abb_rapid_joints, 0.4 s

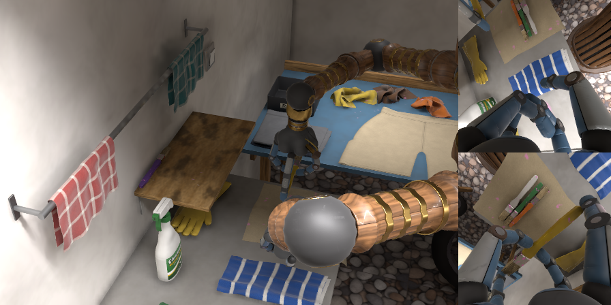R joints 55 74 -96 124 72 -94 70, 552 -193 1091, 2 0 -100, 100 0 2, 17, tips 0 -18 163, 121 0 175, 0 19 163, -117 0 176. L joints 56 109 -125 138 67 -25 106, 487 141 1099, 14 -45 -88, -95 -30 0, 38, tips 0 30 175, -27 0 110, 0 -27 179, 12 0 139. Torso joints 506. Base. Camera 279 1205 2206, 27 -76 -59, -95 -32 -1
T_ROB_R: MoveAbsJ [54.8,73.6,-95.5,124.4,72.1,-94.1,69.7], vmax, fine, tool0;
T_ROB_R: g_MoveTo 17.2;
T_ROB_R: Set_thumb [0.0,-17.7,162.6];
T_ROB_R: Set_index [120.5,0.1,174.7];
T_ROB_R: Set_middle [-0.3,19.1,162.8];
T_ROB_R: Set_ring [-117.0,-0.4,175.9];
T_ROB_L: MoveAbsJ [56.0,109.3,-125.2,138.1,66.9,-24.6,105.9], vmax, fine, tool0;
T_ROB_L: g_MoveTo 37.7;
T_ROB_L: Set_thumb [0.0,29.8,174.9];
T_ROB_L: Set_index [-26.9,-0.1,110.0];
T_ROB_L: Set_middle [-0.1,-27.5,179.1];
T_ROB_L: Set_ring [12.3,0.2,139.5];
Set_torso [505.7];
Set_base [0.0,0.0,0.0];

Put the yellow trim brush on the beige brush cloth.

T_ROB_R: MoveAbsJ [57.5,69.9,-103.1,128.8,65.4,-92.2,73.0], vmax, fine, tool0;
T_ROB_R: g_MoveTo 2.7;
T_ROB_R: Set_thumb [0.0,-14.0,159.9];
T_ROB_R: Set_index [115.9,0.1,177.1];
T_ROB_R: Set_middle [0.2,13.3,158.7];
T_ROB_R: Set_ring [-115.6,-0.4,176.5];
T_ROB_L: g_MoveTo 37.8;
T_ROB_L: Set_thumb [0.0,30.2,175.1];
T_ROB_L: Set_index [-26.2,-0.2,114.3];
T_ROB_L: Set_middle [-0.1,-27.8,179.2];
T_ROB_L: Set_ring [17.8,0.2,128.9];
Set_base [0.1,0.2,0.0];
